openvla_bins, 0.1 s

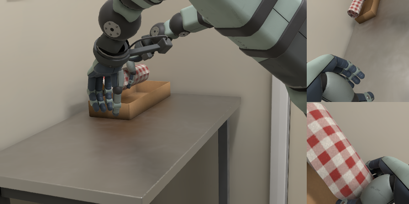R -104 -62 1411, -20 92 33, -91 -30 28, 50, tips 17 8 104, 17 71 105, 3 69 106, -11 69 102. L -81 11 880, 4 97 26, 47 21 -86, 26, tips 12 -19 104, 18 -58 105, 4 -58 105, -11 -59 102. Base. Camera 372, -4 -97 -24

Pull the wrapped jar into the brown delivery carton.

133 125 140 128 126 128 112 128 128 128 128 128 128 128 128 128 128 128 128 128 128 128 128 128 128 83 128 128 128 128 128 128 128 128 128 128 128 128 128 128 128
